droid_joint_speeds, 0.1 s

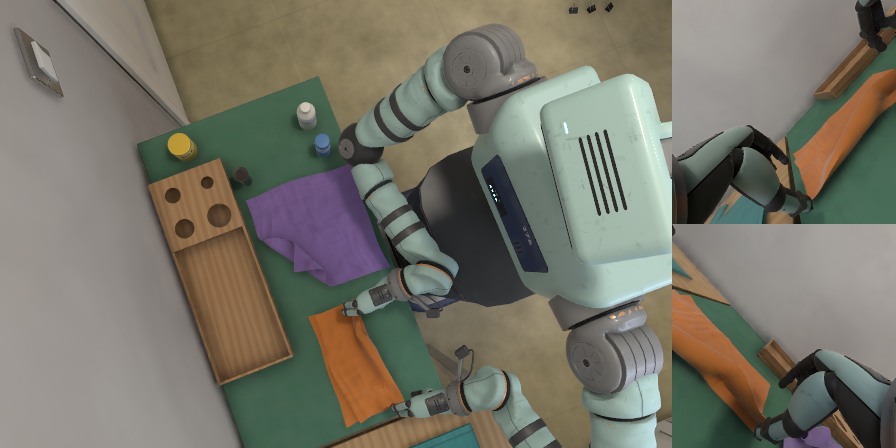R joints 45 10 -81 108 23 -130 135, 372 60 50, 44 0 -90, 90 -1 44, 32, tips 12 4 105, 13 61 105, 5 36 62. L joints 28 80 -80 139 -10 -82 133, 349 276 49, 44 0 -90, -90 0 -44, 30, tips 13 -7 105, 12 -61 105, 6 -36 62. Torso joints 280. Base. Camera 386 -3 1165, -4 -10 -99, -93 36 0

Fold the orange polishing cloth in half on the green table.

[-0.16, -0.13, 0.61, 0.19, 0.71, -0.23, -0.40, 0.75, 0.004, 0.031, -0.006, 0.000, 0.000, 0.000, 0.000, 0.000, 0.000, 0.58, 0.25, 0.12, 0.20, 1.39, 0.33, -0.57, 0.77, 0.000, -0.013, 0.000, 0.000, 0.000, 0.000, 0.000, 0.000, 0.000, -0.005, 0.000, 0.000, 0.00]
